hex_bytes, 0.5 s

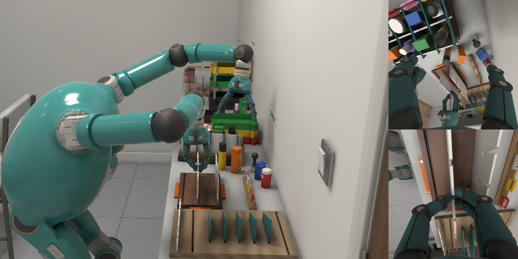R 27 668 1525, 8 100 0, 100 -8 0, 0, tips 0 -8 145, 12 7 146, -12 7 146. L 176 556 1783, -8 98 -15, 86 -1 -51, 126, tips 0 75 145, 12 -74 147, -12 -74 147. Base. Camera 754, 1 33 94, 100 -2 0

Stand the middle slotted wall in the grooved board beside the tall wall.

8997FD893800800800FFF800800800800800800800800800800800800800800800000800800800800800800800800800800800800
